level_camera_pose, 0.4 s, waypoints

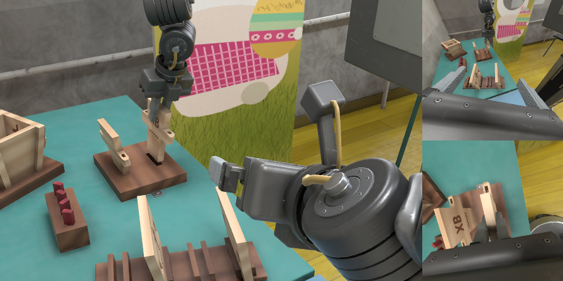R -128 479 995, -28 94 20, 86 15 49, 15. L 62 277 425, -21 38 90, 96 25 12, 110. Base. Camera 617, 0 48 88, 100 0 0
R468620499472594520586515549015 L516569356479538590596525512110 B500500500

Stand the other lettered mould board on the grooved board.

R468620499472594519585516549000
